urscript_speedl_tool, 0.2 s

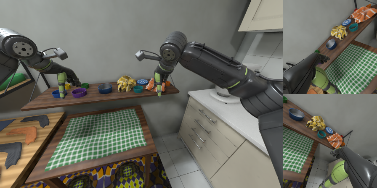R 82 216 421, 0 100 0, 0 0 100, 96, tips 15 -12 123, 21 106 124, 4 106 125, -13 107 122, -28 104 102. L -332 209 398, 0 100 0, 0 0 -100, 96, tips 15 12 123, 21 -106 124, 4 -106 125, -13 -107 122, -28 -104 102. Base. Head 0 30. Camera 1457, 0 50 86, 100 0 0

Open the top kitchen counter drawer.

speedl(in_tool([0.000, -0.002, -0.001, 0.00, 0.00, 0.00]), a=5) # right
rq_move(0) # right
set_thumb([0.000, 0.000, 0.000]) # right
set_index([0.000, 0.000, 0.000]) # right
set_middle([0.000, 0.000, 0.000]) # right
set_ring([0.000, 0.000, 0.000]) # right
set_little([0.000, 0.000, 0.000]) # right
speedl(in_tool([0.000, 0.002, -0.001, 0.00, 0.00, 0.00]), a=5) # left
rq_move(0) # left
set_thumb([0.000, 0.000, 0.000]) # left
set_index([0.000, 0.000, 0.000]) # left
set_middle([0.000, 0.000, 0.000]) # left
set_ring([0.000, 0.000, 0.000]) # left
set_little([0.000, 0.000, 0.000]) # left
set_base([0.176, -0.258, -0.33])
set_head([0.00, 0.00])
